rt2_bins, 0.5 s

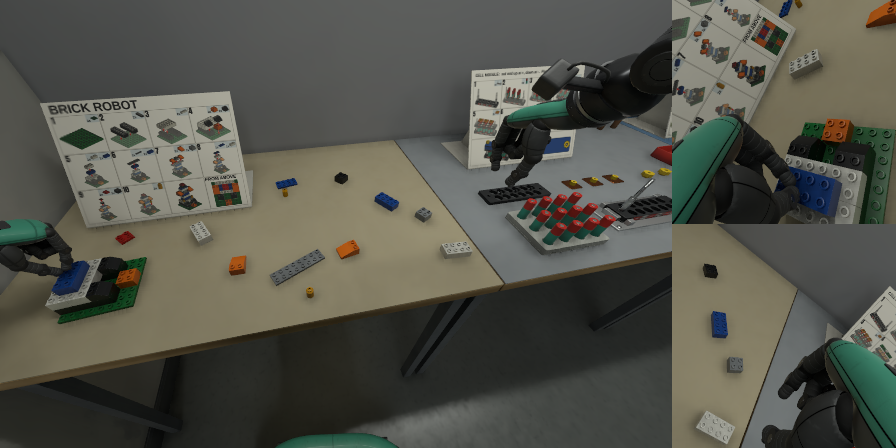R 489 -307 241, 0 -1 -100, 100 10 0, 16, tips 15 25 125, 15 68 125, 6 44 75, -10 40 67, -22 39 60. L 429 511 81, 1 0 -100, -86 52 -1, 0, tips 15 -40 123, 17 -52 124, 7 -44 65, -10 -40 58, -21 -40 53. Base. Head -2 40. Camera 123 -3 486, 71 -3 -71, -4 -100 0

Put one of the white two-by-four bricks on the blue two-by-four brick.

0 133 131 68 128 128 128 182 128 124 128 128 133 128 128 128 128 128 128 128 128 128 128 175 117 171 128 128 146 226 128 138 129 126 119 129 128 129 134 127 128 133 128 129 132 128 128 128 128 128
